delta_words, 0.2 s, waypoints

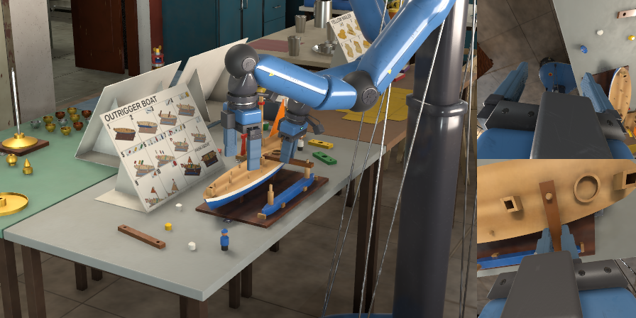R 146 814 2219, -18 98 11, 52 0 86, 19. L 7 612 1665, 0 100 0, -49 0 87, 94. Base. Camera 901, 0 35 94, 100 0 0

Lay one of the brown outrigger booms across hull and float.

R right 0 tipaway 0 open 13 L right 0 B500500500
